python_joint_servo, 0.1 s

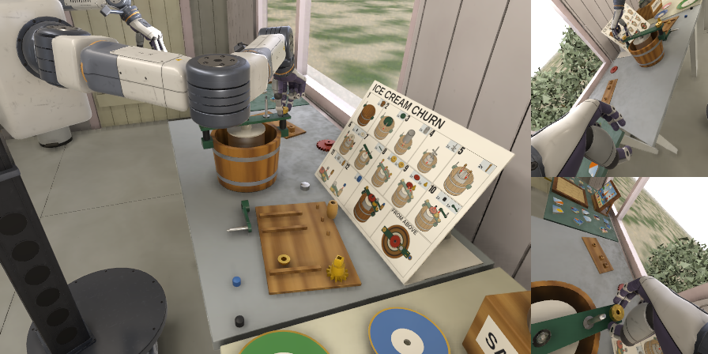R joints 81 75 -81 107 82 -55 11, 548 -349 971, -1 0 -100, 93 37 -1, 31, tips 15 24 124, 24 70 126, 7 70 126, -10 40 64, -21 39 59. L joints 101 70 -98 112 110 -57 -25, 488 239 1012, 0 0 -100, -45 89 0, 35, tips 15 -22 125, 24 -72 126, 6 -71 125, -10 -40 66, -21 -39 60. Torso joints 672. Base. Camera -160 -980 1341, 60 60 -53, 70 -71 0
right.servo_j([1.419, 1.318, -1.411, 1.861, 1.428, -0.963, 0.190])
right.gripper.move(0.031)
right.move_thumb(0.015, 0.024, 0.124)
right.move_index(0.024, 0.070, 0.126)
right.move_middle(0.007, 0.070, 0.126)
right.move_ring(-0.010, 0.040, 0.064)
right.move_little(-0.021, 0.039, 0.059)
left.servo_j([1.770, 1.223, -1.703, 1.956, 1.918, -0.999, -0.442])
left.gripper.move(0.035)
left.move_thumb(0.015, -0.022, 0.125)
left.move_index(0.024, -0.072, 0.126)
left.move_middle(0.006, -0.071, 0.125)
left.move_ring(-0.010, -0.040, 0.066)
left.move_little(-0.021, -0.039, 0.060)
torso.move(0.672)
base.move(0.000, 0.000, 0.000)

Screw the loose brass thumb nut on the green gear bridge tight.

right.servo_j([1.419, 1.287, -1.409, 1.873, 1.388, -0.963, 0.242])
right.move_middle(0.006, 0.069, 0.126)
right.move_ring(-0.010, 0.040, 0.066)
left.servo_j([1.769, 1.223, -1.703, 1.955, 1.919, -0.999, -0.444])
left.move_index(0.024, -0.071, 0.126)
